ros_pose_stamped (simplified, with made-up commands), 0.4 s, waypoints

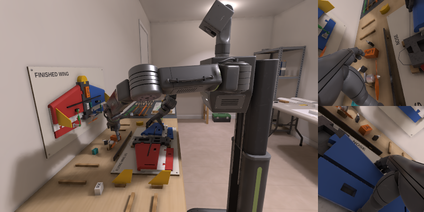R 399 -189 45, 1 7 -100, 99 -11 0, 81, tips 13 -17 99, 17 96 101, 3 94 103, -10 95 100, -24 88 86. L 578 21 89, 0 0 -100, -42 91 0, 81, tips 13 31 89, 17 -110 90, 3 -110 91, -11 -111 89, -26 -104 71. Base. Camera 286 770 426, 8 -97 -23, -100 -8 -3
right_pose: {position: {x: 0.3987, y: -0.1894, z: 0.0451}, orientation: {x: -0.745, y: -0.666, z: -0.026, w: 0.021}}
right_gripper: {position: 0.0806}
right_thumb: {thumb_x: 0.0126, thumb_y: -0.0168, thumb_z: 0.0994}
right_index: {index_x: 0.0175, index_y: 0.0960, index_z: 0.1007}
right_middle: {middle_x: 0.0034, middle_y: 0.0943, middle_z: 0.1027}
right_ring: {ring_x: -0.0105, ring_y: 0.0953, ring_z: 0.0995}
right_little: {little_x: -0.0237, little_y: 0.0875, little_z: 0.0860}
left_pose: {position: {x: 0.5776, y: 0.0214, z: 0.0889}, orientation: {x: 0.216, y: -0.976, z: 0.000, w: 0.000}}
left_gripper: {position: 0.0806}
left_thumb: {thumb_x: 0.0129, thumb_y: 0.0309, thumb_z: 0.0889}
left_index: {index_x: 0.0174, index_y: -0.1095, index_z: 0.0900}
left_middle: {middle_x: 0.0031, middle_y: -0.1100, middle_z: 0.0911}
left_ring: {ring_x: -0.0106, ring_y: -0.1106, ring_z: 0.0885}
left_little: {little_x: -0.0258, little_y: -0.1044, little_z: 0.0709}
base: {forward: 0.0000, left: 0.0000, turn_left: 0.000}

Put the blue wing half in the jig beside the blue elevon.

right_pose: {position: {x: 0.3982, y: -0.1893, z: 0.0425}, orientation: {x: -0.745, y: -0.666, z: -0.032, w: 0.021}}
right_thumb: {thumb_x: 0.0127, thumb_y: -0.0157, thumb_z: 0.0999}
right_index: {index_x: 0.0172, index_y: 0.0940, index_z: 0.1016}
right_middle: {middle_x: 0.0035, middle_y: 0.0924, middle_z: 0.1029}
right_little: {little_x: -0.0237, little_y: 0.0878, little_z: 0.0861}
left_pose: {position: {x: 0.5775, y: 0.0213, z: 0.0890}, orientation: {x: 0.216, y: -0.976, z: 0.000, w: 0.000}}
left_thumb: {thumb_x: 0.0128, thumb_y: 0.0308, thumb_z: 0.0890}
left_index: {index_x: 0.0173, index_y: -0.1095, index_z: 0.0900}
left_middle: {middle_x: 0.0031, middle_y: -0.1104, middle_z: 0.0917}
left_ring: {ring_x: -0.0106, ring_y: -0.1108, ring_z: 0.0884}
left_little: {little_x: -0.0260, little_y: -0.1050, little_z: 0.0698}
base: {forward: 0.0000, left: 0.0001, turn_left: 0.000}
